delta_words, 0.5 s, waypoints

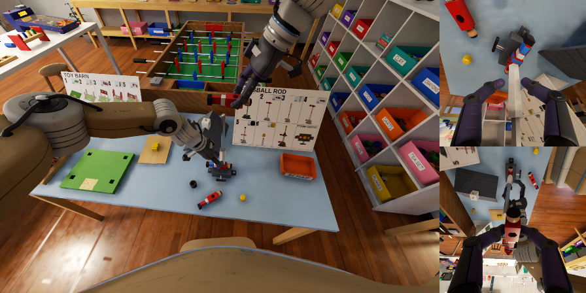R 39 248 341, -43 90 5, -10 1 -99, 15, tips 0 -17 145, 0 15 146. L -3 542 356, 43 88 19, -41 0 91, 28, tips 0 23 146, 0 -22 146. Base. Head -3 52. Camera 678, 0 79 61, 100 0 0

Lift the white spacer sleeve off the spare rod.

R right 52 down 97 near 22 tipaway 0 close 15t500519491i500472485 L right 14 down 7 away 6 tipaway 0 close 11t500498500i500507500 B500500500
